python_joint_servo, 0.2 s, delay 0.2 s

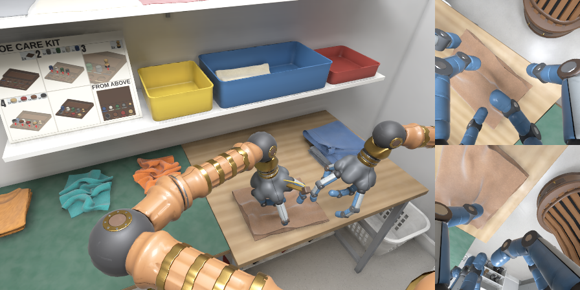R joints 52 76 -93 126 79 -75 -97, 552 -75 177, 6 34 -94, -99 16 -1, 102, tips 0 -67 179, -20 0 142, 0 55 179, -72 0 179. L joints 51 87 -98 117 93 -70 55, 583 112 178, -5 -30 -95, -99 16 0, 106, tips 0 57 179, 72 0 179, 0 -69 179, 20 0 142. Torso joints 345. Base. Camera 96 494 920, 73 -25 -64, -32 -95 1
right.servo_j([0.900, 1.332, -1.628, 2.198, 1.377, -1.316, -1.692])
right.gripper.move(0.102)
right.move_thumb(0.000, -0.067, 0.179)
right.move_index(-0.020, 0.000, 0.142)
right.move_middle(0.000, 0.055, 0.179)
right.move_ring(-0.072, 0.000, 0.179)
left.servo_j([0.882, 1.510, -1.704, 2.038, 1.631, -1.216, 0.967])
left.gripper.move(0.106)
left.move_thumb(0.000, 0.057, 0.179)
left.move_index(0.072, 0.000, 0.179)
left.move_middle(0.000, -0.069, 0.179)
left.move_ring(0.020, 0.000, 0.142)
torso.move(0.345)
base.move(0.000, 0.000, 0.000)

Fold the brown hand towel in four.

right.servo_j([0.900, 1.331, -1.628, 2.193, 1.379, -1.316, -1.696])
right.gripper.move(0.103)
left.servo_j([0.880, 1.509, -1.705, 2.034, 1.632, -1.217, 0.965])
left.gripper.move(0.107)
left.move_index(0.073, 0.000, 0.179)
left.move_middle(0.000, -0.070, 0.179)
base.move(0.056, 0.001, 0.006)
